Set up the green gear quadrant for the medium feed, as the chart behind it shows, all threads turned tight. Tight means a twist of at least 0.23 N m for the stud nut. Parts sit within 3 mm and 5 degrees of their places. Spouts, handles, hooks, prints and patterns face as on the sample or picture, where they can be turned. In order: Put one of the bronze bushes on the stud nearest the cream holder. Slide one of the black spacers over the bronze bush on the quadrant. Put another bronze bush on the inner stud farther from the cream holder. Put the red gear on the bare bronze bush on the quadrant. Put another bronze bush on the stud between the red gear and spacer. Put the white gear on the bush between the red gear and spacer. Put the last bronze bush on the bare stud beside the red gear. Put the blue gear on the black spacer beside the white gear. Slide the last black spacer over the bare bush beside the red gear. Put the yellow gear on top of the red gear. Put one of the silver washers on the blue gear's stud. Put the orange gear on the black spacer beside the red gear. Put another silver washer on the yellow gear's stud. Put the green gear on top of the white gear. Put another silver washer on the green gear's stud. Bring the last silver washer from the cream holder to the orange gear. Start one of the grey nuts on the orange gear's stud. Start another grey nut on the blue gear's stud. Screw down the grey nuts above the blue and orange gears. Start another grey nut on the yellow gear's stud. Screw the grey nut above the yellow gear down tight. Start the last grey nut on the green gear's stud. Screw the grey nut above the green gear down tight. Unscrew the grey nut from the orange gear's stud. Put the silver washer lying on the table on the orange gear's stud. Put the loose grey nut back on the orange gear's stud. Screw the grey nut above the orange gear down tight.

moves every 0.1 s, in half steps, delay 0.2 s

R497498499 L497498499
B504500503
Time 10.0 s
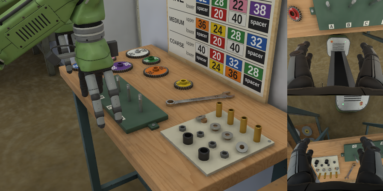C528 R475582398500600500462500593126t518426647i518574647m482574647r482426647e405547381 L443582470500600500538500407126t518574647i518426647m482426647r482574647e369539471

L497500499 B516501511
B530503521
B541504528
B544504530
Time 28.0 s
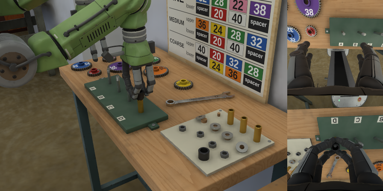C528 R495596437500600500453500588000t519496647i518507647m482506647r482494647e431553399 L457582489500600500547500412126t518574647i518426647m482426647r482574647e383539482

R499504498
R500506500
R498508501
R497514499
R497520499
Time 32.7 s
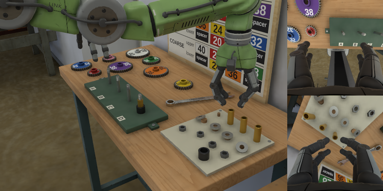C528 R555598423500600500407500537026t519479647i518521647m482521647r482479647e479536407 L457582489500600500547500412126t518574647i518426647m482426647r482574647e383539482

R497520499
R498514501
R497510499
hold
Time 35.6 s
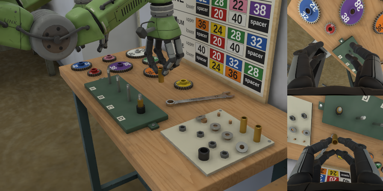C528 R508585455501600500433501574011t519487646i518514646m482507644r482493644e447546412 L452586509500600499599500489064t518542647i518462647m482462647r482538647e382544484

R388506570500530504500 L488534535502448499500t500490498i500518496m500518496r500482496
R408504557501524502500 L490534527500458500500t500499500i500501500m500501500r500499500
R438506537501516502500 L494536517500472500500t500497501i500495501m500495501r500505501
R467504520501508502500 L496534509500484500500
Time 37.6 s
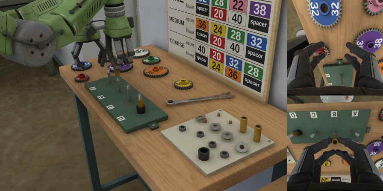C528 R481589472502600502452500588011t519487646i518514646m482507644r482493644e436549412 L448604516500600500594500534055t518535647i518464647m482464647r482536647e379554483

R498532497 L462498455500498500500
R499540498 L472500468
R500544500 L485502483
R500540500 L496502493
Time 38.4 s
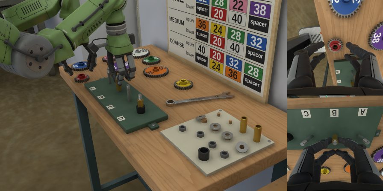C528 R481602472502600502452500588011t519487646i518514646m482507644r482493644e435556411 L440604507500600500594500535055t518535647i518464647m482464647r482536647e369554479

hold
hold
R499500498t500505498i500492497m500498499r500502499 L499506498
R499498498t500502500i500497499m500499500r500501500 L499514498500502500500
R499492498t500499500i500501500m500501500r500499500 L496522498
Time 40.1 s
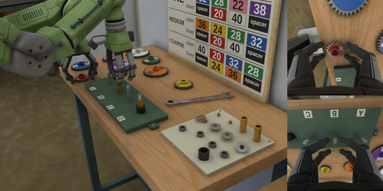C528 R481599472502600502452499588024t519480647i518520647m482520646r482480647e435554411 L440612507500600500594500534056t518535647i518464647m482464646r482535646e369557479

R501500497
hold
Lr500501500
hold
Lr500502500
Lt500494499i500506500m500506500r500495500
Lt500488499i500511500m500511500r500489500
Lt500487499i500512500m500512500
Lt500493500i500512500m500512500r500488500
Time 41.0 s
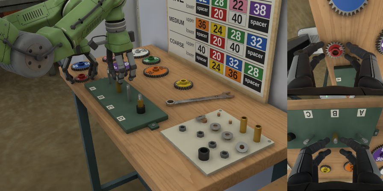C528 R481599472502600502452499588024t519480647i518520647m482520646r482480647e435555411 L440612506500600500594500534052t518533647i518465647m482465646r482535646e369557479

Lt500497499i500506499m500506499r500495499
Lt500486495i500521493m500523493r500480493
Lt500475489i500535484m500537484r500466484
Lt500472488i500539481m500539482r500462482
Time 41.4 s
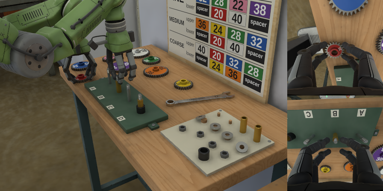C528 R481599472502600502452499588024t519480647i518520647m482520646r482480647e435555411 L440612506500600500594500534037t519525646i518472647m482471647r482527647e369557479

Lt500473488m500536483r500465483
hold
Lr500466484
Lt499474488
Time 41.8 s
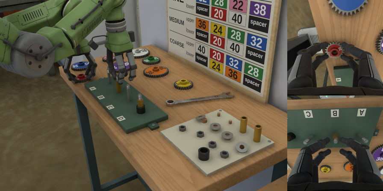C528 R481599472502600502452499588024t519480647i518520647m482520646r482480647e435555411 L440612506500600500594500534033t519523645i518474645m482475645r482523645e369557479

hold
R500492500t500499500i500501500m500501500r500499500 L497502499
R503480498 L497500499
R515468486500496500500 L497492499
R535460470500490500500 L497478499
R564466450500484500500 L503458493500498500500
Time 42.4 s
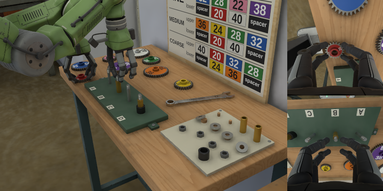C528 R483595471502600502452499587026t519479647i518521647m482521647r482479647e436553411 L440612507500600500594500534033t519523645i518474645m482475645r482523645e369557479

R590480432498478501500 L511444487500496500500
R606494420498474501500e542476496 L528436469500494500500
R615498415498470501500e548474495 L553432448500488500500e517484509
R616500414500470500500e530486496 L575438427500484500500e564486518
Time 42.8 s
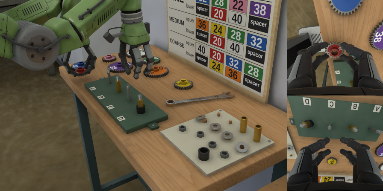C528 R499591459501600502439499580026t519479647i518521647m482521647r482479647e442549410 L442602504500600500593500537033t519523645i518474645m482475645r482523645e371554480

R617502411499470498500 L590452413498480501500
R618502413497470499500 L599464404498478501500
R618500413497470499500 L599478401500476500500
R615504412499470498500 L590492409499478498500
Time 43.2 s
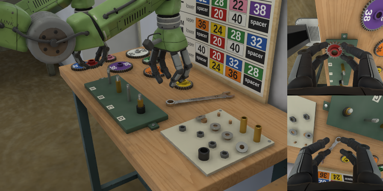C528 R523591441500600502424499565026t519479647i518521647m482521647r482479647e455544409 L460592487499600500587500549032t519523645i518474645m482475645r482523645e386551482

R615506412498470497500 L574504425499482498500
R611508417498472497500 L551514449499488498500
R604508424498474497500 L527524472499494498500
R582508439499478498500 L510524489
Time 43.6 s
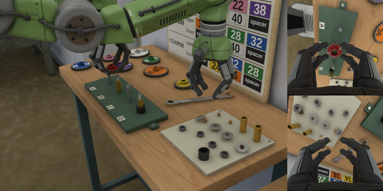C528 R547593423499600501412499548026t519479647i518521647m482521647r482479647e472537406 L476593471499600501580500559032t519523645i518474645m482475645r482523645e402551479

R555506460499486498500 L501518497
R529506478500492496500 L498508501499498498500
R512508493500496496500 L494504501
R501508497 L495502503499500498500
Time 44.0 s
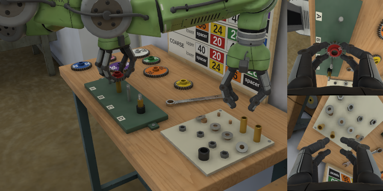C528 R560595413499600500407499537026t519479647i518521647m482521647r482479647e484531403 L478597469499600501580500561032t519523645i518474645m482475645r482523645e403553478

R497504502 L497502502
R497502502
hold
hold
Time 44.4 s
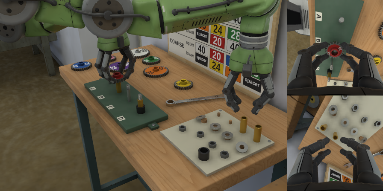C528 R561596413500600500407500537026t519479647i518521647m482521647r482479647e484532403 L477597470500600500580500561032t519523645i518474645m482475645r482523645e403553478

hold
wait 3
R494496501 L496498500
hold
hold
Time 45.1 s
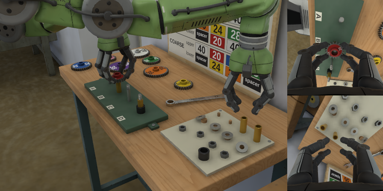C528 R561596413500600500407500537026t519479647i518521647m482521647r482479647e483532403 L477597470500600500580500561032t519523645i518474645m482475645r482523645e403553478

L497496502
hold
R497498502
R497504502 L498500501501500502500
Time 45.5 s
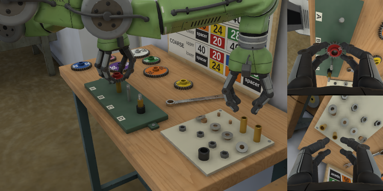C528 R560596413500600500407500537026t519479647i518521647m482521647r482479647e483532403 L477597470500600500580500561032t519523645i518474645m482475645r482523645e402553478

R497512502 L499500503
R498522501 L499502503
R498528501 L497504502
R496526500 L497506502
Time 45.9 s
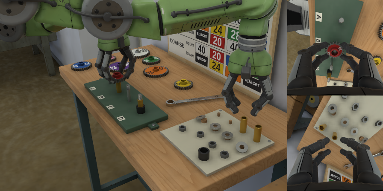C528 R560599413500600500407500537026t519479647i518521647m482521647r482479647e484533403 L477598470499600501580500561032t519523645i518474645m482475645r482523645e403553478

R496520500 L497508502
R496514500
R497508499
hold
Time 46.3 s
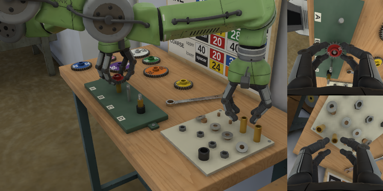C528 R560604413500600500407500537026t519479647i518521647m482521647r482479647e484534403 L477599470499600501580500561032t519523645i518474645m482475645r482523645e403554478

hold
R497498502
hold
Rt500503500i500497500m500497500r500503500 L497500499
Rt500505500i500494500m500495500r500505500 L497506499
Rt500505500r500505500 L497514499
Rt500505500i500494500m500495500r500505500 L498524501
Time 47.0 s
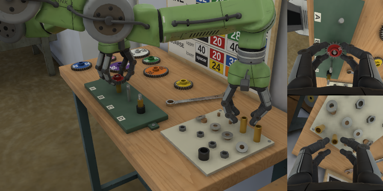C528 R560605413500600500407500537024t519480647i518520647m482520647r482480647e484534403 L477600470499600501580500561032t519523645i518474645m482475645r482523645e403554478

Rt500502500i500498500m500498500r500502500 L498532501
Rt500504499i500494498m500494498r500506498 L497530502
Rt500507497i500489495m500490496r500510496 L496524500
L497514499
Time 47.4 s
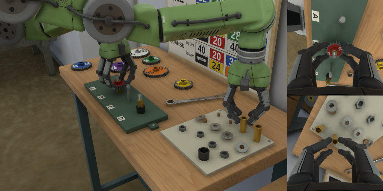C528 R560605413500600500407500537014t519485647i518515647m482515647r482485647e484534403 L477605470499600501580500561032t519523645i518474645m482475645r482523645e402556478

Rt500507498i500490497r500507498 L498506501
Ri500491497
hold
Rt500507497 L496498500
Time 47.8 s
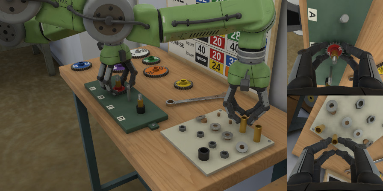C528 R560605413500600500407500537011t519486646i518513646m482507643r482493644e484534403 L477608470499600501580500561032t519523645i518474645m482475645r482523645e402557478

hold
Lt500480492i501530488m501528490r501474490
R496492500 L498498501500502500500t500493498i500511498m500510498r500491498
R496486500 Lt500501500i500499500m500499500r500501500
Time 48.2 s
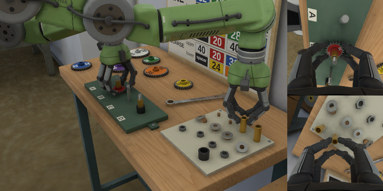C528 R560605413500600500407500537011t519486646i518513646m482507643r482494644e484534403 L477608470499600501580500561033t519523645i518474645m482475645r482523645e401557478

R489470504500502500500 Lt500501500i500499500r500501500
R477456512500506500500 L496490500t500502500i500499500m500499500r500501500
R455444527500512500500 L496466500t500502500i500498500m500498500r500502500
R433440540498518501500 L498442504t499506500i500495500m500495500r500506500
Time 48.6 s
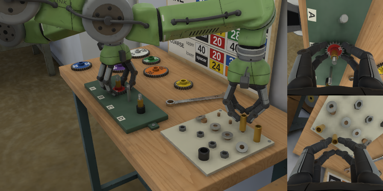C528 R559601414500600500407500538011t519486646i518513646m482507643r482494644e481534403 L477608470499600501580500560037t519525646i518472646m482472646r482525645e402556478

R410442552498524501500 L500426516t499513500i500488500m500488500r500513500
R396448560500528500500 L500424535t500517501i500484501m500483501r500517501
R387464565501530502500 L507444570500504500500t500519501i500481501m500481501r500520501
R387476568499532503500 L511472603500506500500t500519500i500481500m500480500r500520500
